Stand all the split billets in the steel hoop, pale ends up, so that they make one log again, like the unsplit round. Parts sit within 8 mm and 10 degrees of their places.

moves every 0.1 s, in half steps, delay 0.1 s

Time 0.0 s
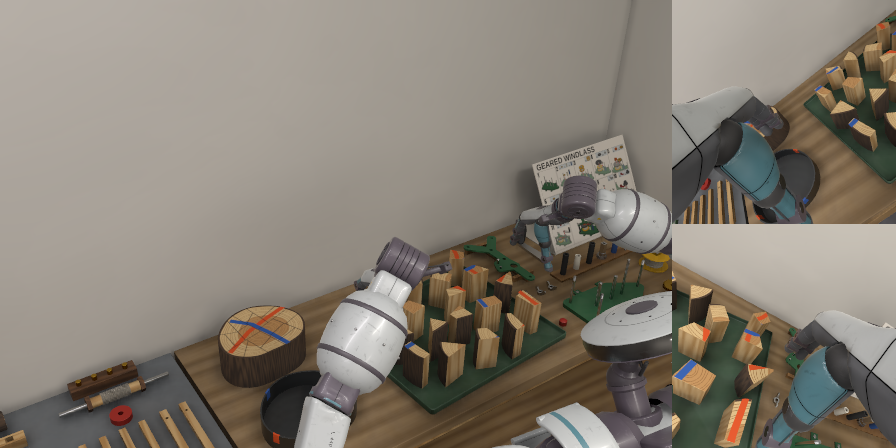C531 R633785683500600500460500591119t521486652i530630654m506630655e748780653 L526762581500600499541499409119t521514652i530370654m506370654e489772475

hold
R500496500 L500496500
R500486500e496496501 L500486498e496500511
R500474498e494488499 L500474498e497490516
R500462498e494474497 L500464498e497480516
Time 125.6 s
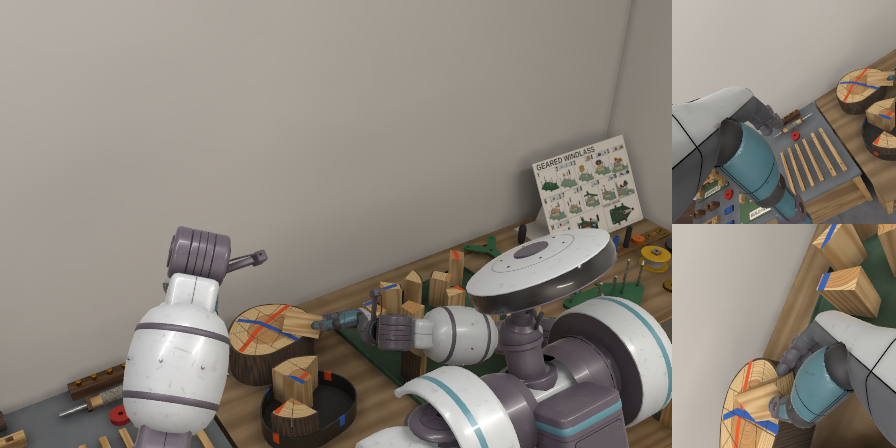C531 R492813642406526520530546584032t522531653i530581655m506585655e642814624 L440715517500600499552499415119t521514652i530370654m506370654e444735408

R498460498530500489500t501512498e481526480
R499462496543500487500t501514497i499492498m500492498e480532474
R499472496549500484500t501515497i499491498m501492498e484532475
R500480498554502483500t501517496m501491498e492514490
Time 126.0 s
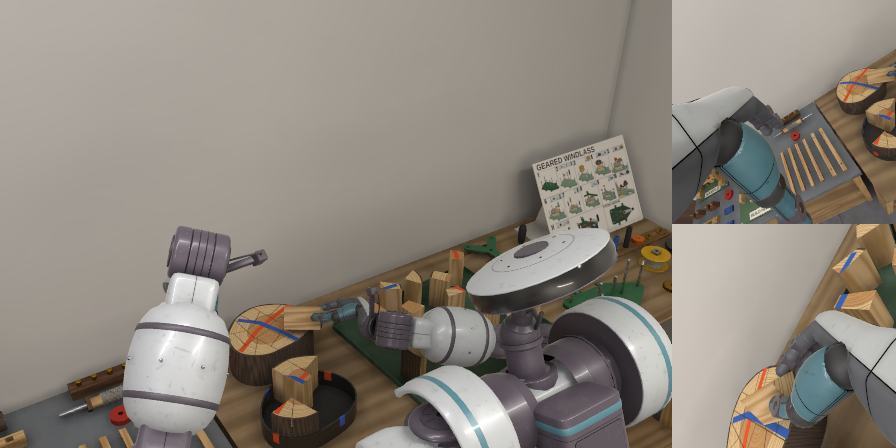C531 R492805642407528525532527591030t522532653i531580654m505585655e638818621 L440715517500600499552499415119t521514652i530370654m506370654e444735408

R498484498556502484500e497494506
R498492498551500485500e502486511
R498496498539500489500e505490509
R500498498519500495500
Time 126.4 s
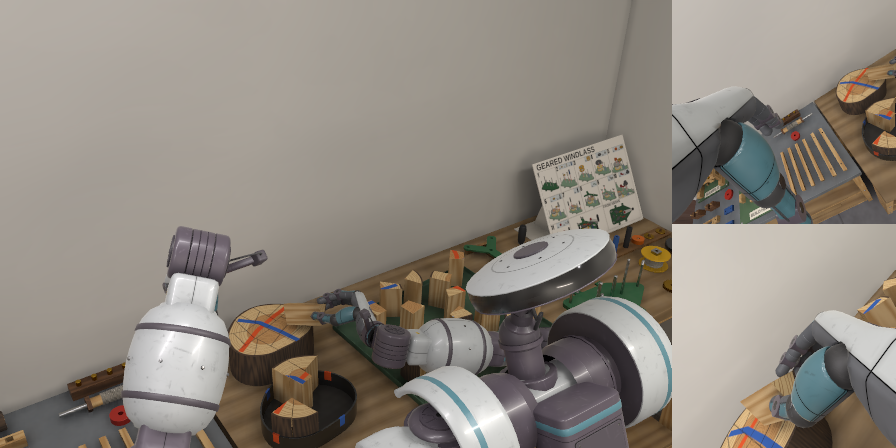C531 R492802642411529536533487593030t521532653i530579654m505585655e638819621 L440715517500600499552499415119t521514652i530370654m506370654e444735409

hold
hold
R500500500
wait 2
R500500502
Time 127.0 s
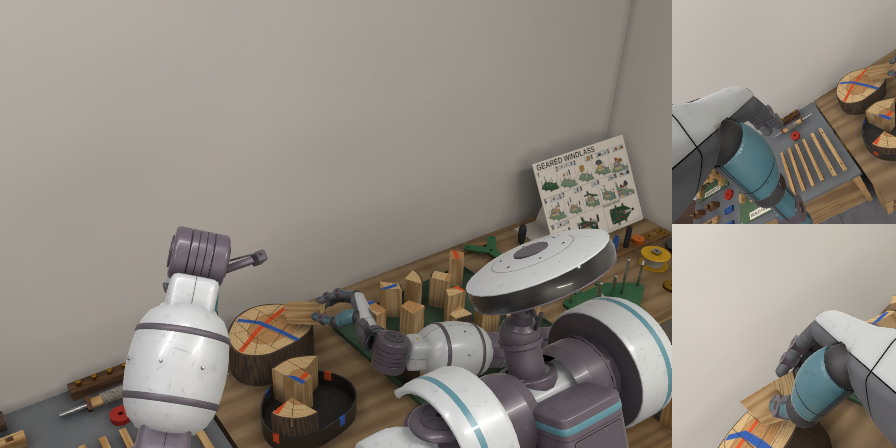C531 R492802642412527538533478592030t521532653i530579654m505585655e638818622 L440715517500600499552499415119t521514652i530370654m506370654e444735409

hold
hold
R500500500
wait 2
Re500480514
Re499458530
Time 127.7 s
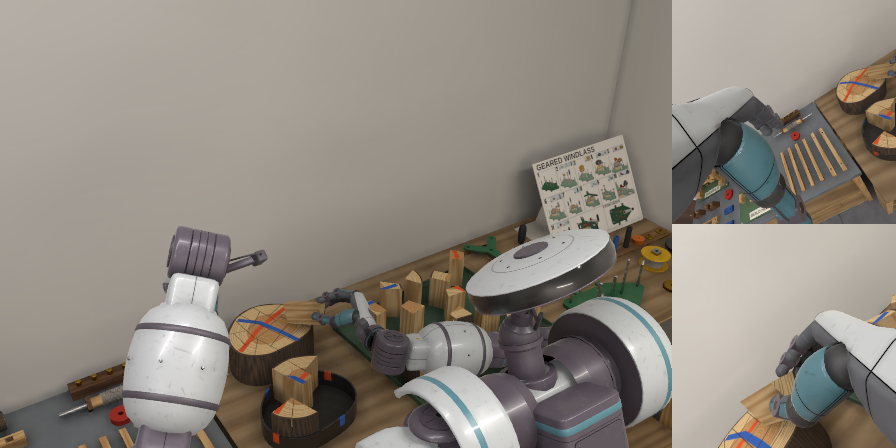C531 R491802642412527538533478592030t521532653i530579654m505585655e638818622 L440715517500600499552499415119t521514652i530370654m506370654e444735409

R500498500e497442540
Re495440540
R498500500e493440539
Re491440537
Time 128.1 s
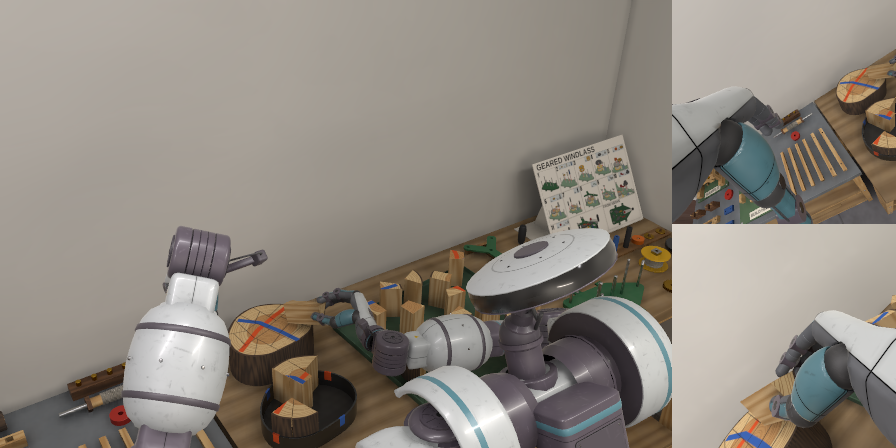C531 R492802642412527538533478592030t521532653i530579654m505585655e637808629 L440715517500600499552499415119t521514652i530370654m506370654e444735408

Re490440535
R500498500e488438532
R500500498e487438530
Re485438528
